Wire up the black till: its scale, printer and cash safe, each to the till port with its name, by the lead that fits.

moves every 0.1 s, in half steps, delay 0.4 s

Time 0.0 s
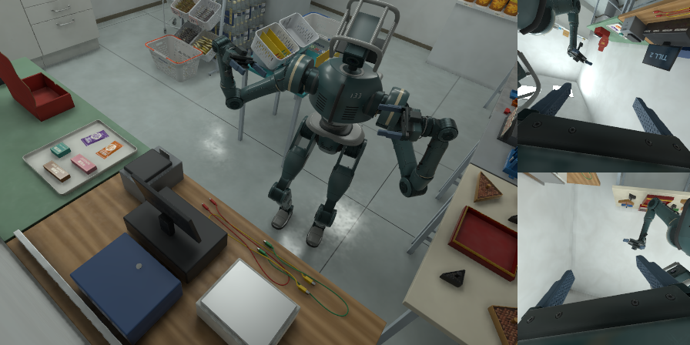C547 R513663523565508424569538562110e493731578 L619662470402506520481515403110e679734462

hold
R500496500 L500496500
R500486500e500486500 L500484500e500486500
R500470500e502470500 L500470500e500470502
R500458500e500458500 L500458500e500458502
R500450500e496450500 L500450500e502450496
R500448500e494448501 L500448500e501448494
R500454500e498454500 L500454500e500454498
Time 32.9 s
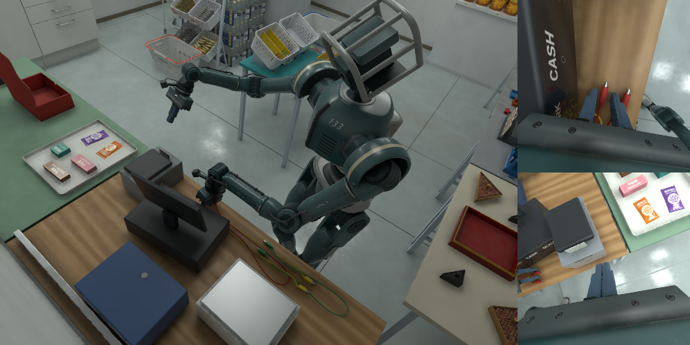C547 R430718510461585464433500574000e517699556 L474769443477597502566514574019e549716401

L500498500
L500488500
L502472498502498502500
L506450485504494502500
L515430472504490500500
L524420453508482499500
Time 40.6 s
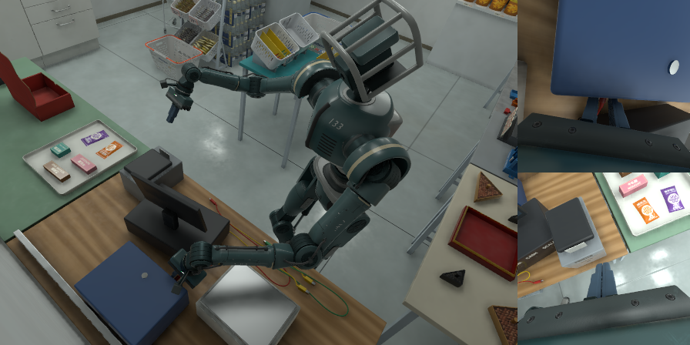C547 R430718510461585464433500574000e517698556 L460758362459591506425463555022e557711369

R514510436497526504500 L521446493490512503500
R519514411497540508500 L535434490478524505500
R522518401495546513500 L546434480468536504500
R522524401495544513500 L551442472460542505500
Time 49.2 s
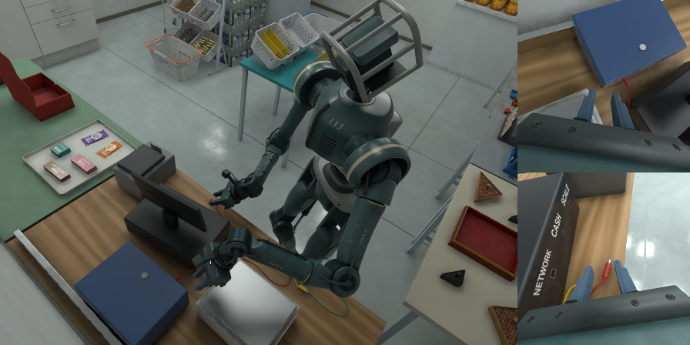C547 R481765450432570522530500595037e545734507 L480732348449585484470500595027e579707348

hold
hold
hold
R502506500
R502510500500498500463
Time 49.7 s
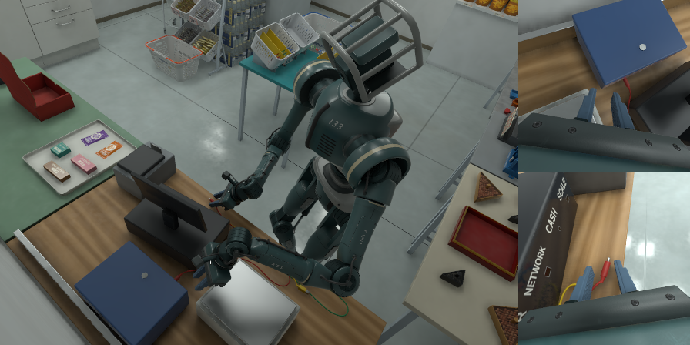C547 R481767450432571522530500595037e545734508 L480732348449585484470500595027e579707348

R502508500
hold
hold
hold
hold
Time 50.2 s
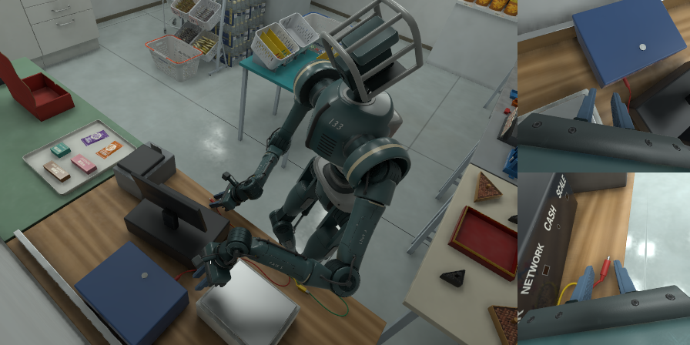C547 R481768450432571521529500596031e546734508 L480732348449585484470500595027e579707348

R500498500
R500488500e492496501
R500474500e488496503
R500464498500488500500
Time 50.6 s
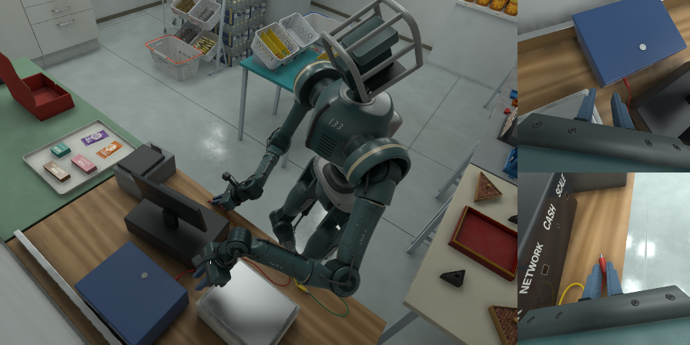C547 R481768450432571521529500596010e546734508 L480732348449585484470500595027e579707348

R498462496500474500500
R495474493500458500500
R497488490500448500500
R499494490500442500500
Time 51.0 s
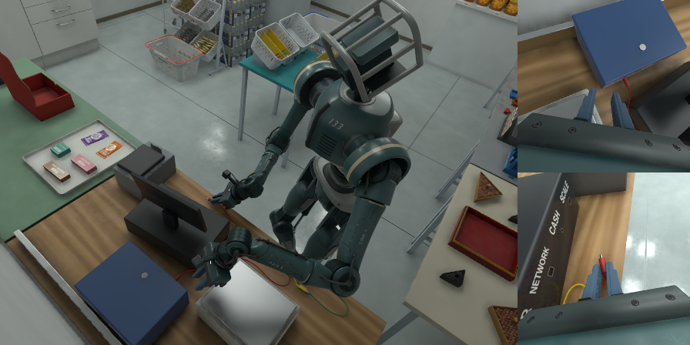C547 R481765450432571520528500596010e544733508 L480732348449585484470500595027e579707348

R499496488500440500500
R499496488502440498500e467470573
R501496490502442498500e460464571
R501496492500440500500
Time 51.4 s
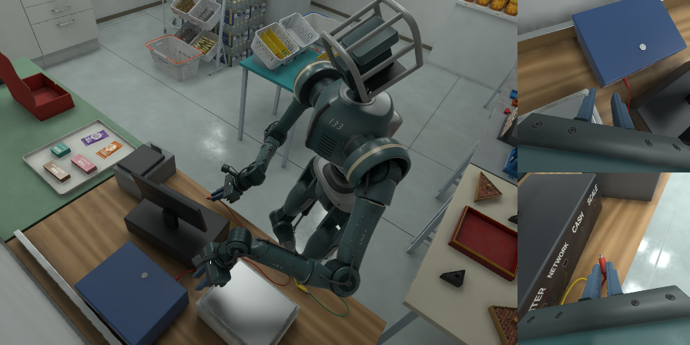C547 R481759448429570496495500600010e542733518 L480732348449585484470500595027e579707348

R503496492500440500500
R503494492500442498500
R503496492500446498500
R503498494500452498500
